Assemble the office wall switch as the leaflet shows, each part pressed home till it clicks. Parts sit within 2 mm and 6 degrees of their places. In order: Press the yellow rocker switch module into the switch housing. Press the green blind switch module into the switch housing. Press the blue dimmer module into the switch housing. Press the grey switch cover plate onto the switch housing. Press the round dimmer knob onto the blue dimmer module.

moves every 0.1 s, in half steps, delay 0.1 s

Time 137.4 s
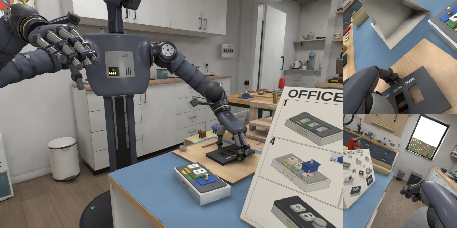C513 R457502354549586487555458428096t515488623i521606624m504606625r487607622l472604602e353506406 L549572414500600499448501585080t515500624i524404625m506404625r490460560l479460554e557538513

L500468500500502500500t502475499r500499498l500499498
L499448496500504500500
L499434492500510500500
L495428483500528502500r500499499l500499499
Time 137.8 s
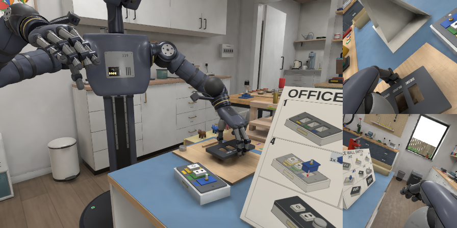C513 R457502354549586487555458428096t515488623i521606624m504606625r487607622l472604602e353506406 L549565414500600499449501586080t515499624i524404625m506404625r490459557l478459552e558536511

L491432471500544502500
L487444455500552502500
L479462441498556502500
L475480431498556502500
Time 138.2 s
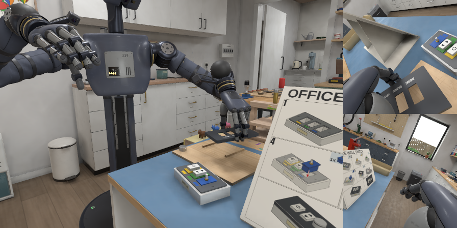C513 R457502354549586487555458428096t515488623i521606624m504606625r487607622l472604602e353506406 L547551408499600500475500597080t515499624i524404625m506404625r490458556l478458551e561530505

L473492429500556502500
L469498430500554502500
L465500431498554502500
L457500434498554502500
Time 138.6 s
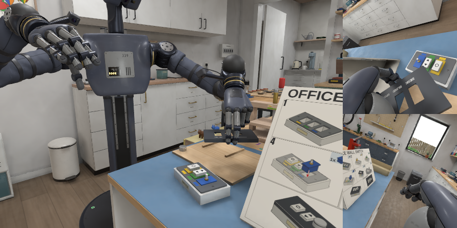C513 R457502354549586487555458428096t515488623i521606624m504606625r487607622l472604602e353506406 L541549393497600501516500599080t515499624i524404625m506404625r490458556l478458551e558528490

L454498438500554502500
L449500443500556502500
L445502446500556502500
L443506448500554500500
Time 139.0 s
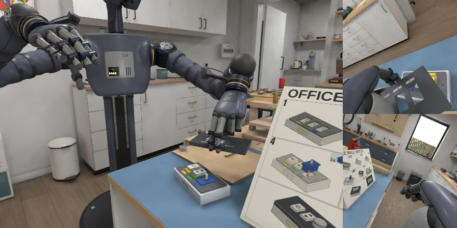C513 R457502354549586487555458428096t515488623i521606624m504606625r487607622l472604602e353506406 L531549380496600503553500584080t515499624i524404625m506404625r490458556l478458551e551524472

L444512452498552500500
L454524463498548500500
L468534475500542500500
L484536486500532500500
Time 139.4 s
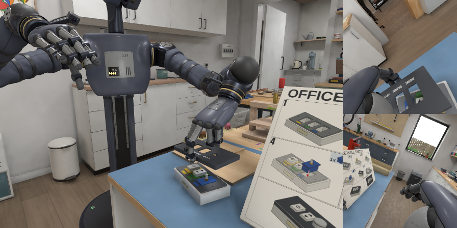C513 R457502354549586487555458428096t515488623i521606624m504606625r487607622l472604602e353506406 L520552370496600504581501558080t515499624i524404625m506404625r490458556l478458551e539518456

L493532493500522500500
L500524498500512500500
L500516500
hold
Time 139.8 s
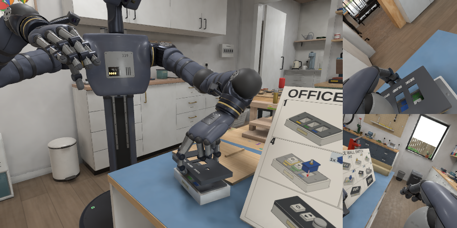C513 R457502354549586487555458428096t515488623i521606624m504606625r487607622l472604602e353506406 L518559368497600505590501543080t515499624i524404625m506404625r490458556l478458551e532514449

L500504502
hold
hold
L502500510
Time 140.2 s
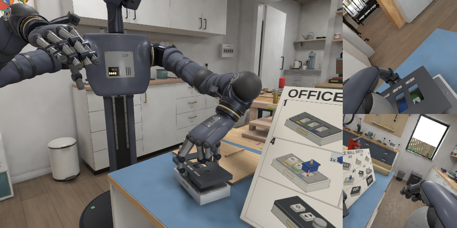C513 R457502354549586487555458428096t515488623i521606624m504606625r487607622l472604602e353506406 L518560368497600505591500542080t515499624i524404625m506404625r490458556l478458551e532515450

L503502520
L504506524498500500500
L503508522
L503512518
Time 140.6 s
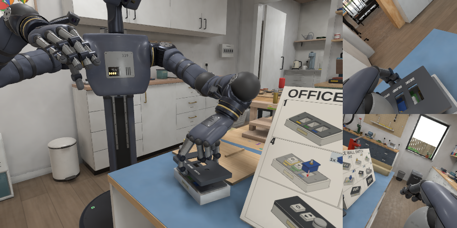C513 R457502354549586487555458428096t515488623i521606624m504606625r487607622l472604602e353506406 L518560370497600505590500543080t515499624i524404625m506404625r490458556l478458551e535518453

L500514510
L499516504
L500514502
L500508500
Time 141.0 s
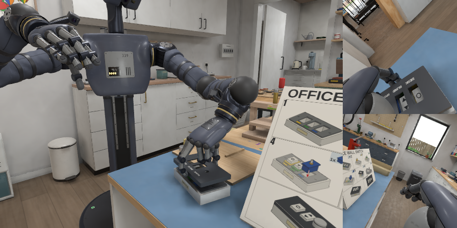C513 R457502354549586487555458428096t515488623i521606624m504606625r487607622l472604602e353506406 L518564373497600504590501543080t515499624i524404625m506404625r490458556l478458551e536522456

L500502500
hold
hold
L500502500
L502506500502502500500
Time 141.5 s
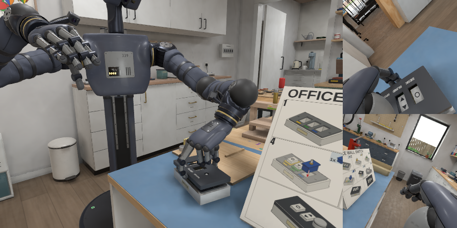C513 R457502354549586487555458428096t515488623i521606624m504606625r487607622l472604602e353506406 L518565373497600504591501543080t515499624i524404625m506404625r490458556l478458551e536522456

L500508502
L500506500
L500508500
L500508500
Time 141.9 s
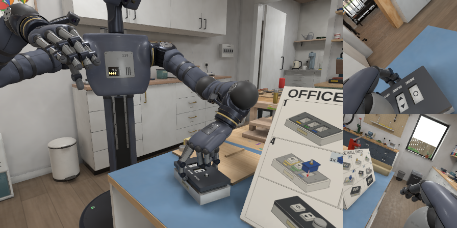C513 R457502354549586487555458428096t515488623i521606624m504606625r487607622l472604602e353506406 L518566373497600505591500542080t515499624i524404625m506404625r490458556l478458551e535522455

L500508502
L500508500
hold
L500502500
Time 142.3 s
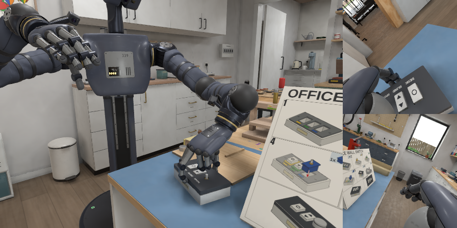C513 R457502354549586487555458428096t515488623i521606624m504606625r487607622l472604602e353506406 L518568373497600505591500542080t515499624i524404625m506404625r490458556l478458551e535522455

hold
L500502500500500498500
hold
hold
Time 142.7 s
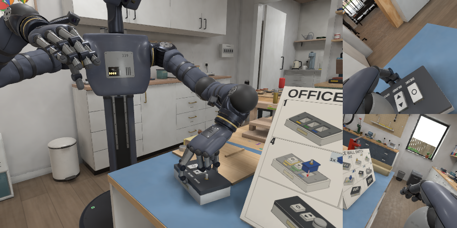C513 R457502354549586487555458428096t515488623i521606624m504606625r487607622l472604602e353506406 L518568373498600505591500542080t515499624i524404625m506404625r490458556l478458551e535522455

Lt500487501i500507501m500506501
L500500500t501500500i500501500m500501500
Lt500502500i500499500m500499500
Lt500502500i500497500m500497500
Lt500503500i500496500m500496500
Lt500506500i500495500m500495500r500501502l500501501
Lt500505500i500499500m500498500r500503503l501503503
Lt500502500m500501500r500501506l501502505
Lt500501500i499500500m500499500r500501504
